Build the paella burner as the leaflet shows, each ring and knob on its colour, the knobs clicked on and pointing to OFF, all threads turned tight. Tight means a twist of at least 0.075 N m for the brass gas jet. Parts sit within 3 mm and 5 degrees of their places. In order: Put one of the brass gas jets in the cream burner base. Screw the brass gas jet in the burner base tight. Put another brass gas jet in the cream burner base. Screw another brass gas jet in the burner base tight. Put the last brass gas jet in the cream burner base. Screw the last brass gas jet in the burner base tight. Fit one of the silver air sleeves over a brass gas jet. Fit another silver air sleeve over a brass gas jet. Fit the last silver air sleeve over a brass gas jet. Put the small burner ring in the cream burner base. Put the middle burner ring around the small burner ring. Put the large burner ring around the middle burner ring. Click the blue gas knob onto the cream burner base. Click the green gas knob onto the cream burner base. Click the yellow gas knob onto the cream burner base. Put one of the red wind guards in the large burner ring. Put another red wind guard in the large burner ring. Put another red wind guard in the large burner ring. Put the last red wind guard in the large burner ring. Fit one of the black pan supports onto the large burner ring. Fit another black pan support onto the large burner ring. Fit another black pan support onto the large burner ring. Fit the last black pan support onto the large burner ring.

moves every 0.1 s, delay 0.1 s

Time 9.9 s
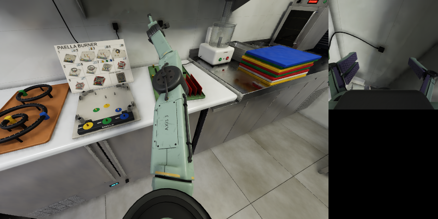C544 R487539480490506599465407502120e507553332 E503543

R494480498505497502500e498500500
R495479497505497502500e498500500
R495478497505497503500e498500500
R497478497505498503500e498500500
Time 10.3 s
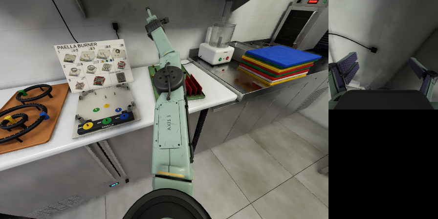C544 R484530479486499599467406495120e506553332 E503543

R500477497505498503500e498499500
R502477497505498504500e498500499
R504476496506498504500e499500500
R507477496506499504500
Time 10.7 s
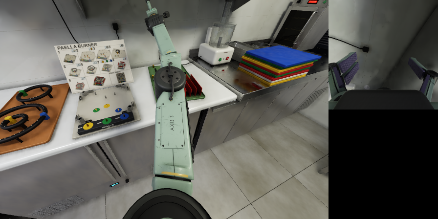C544 R484521478483491598473405487120e506554332 E503543

R511477497506500505500
R513479497506500505500
R515481497506500505500e501502501
R519483498506501505500e500503501
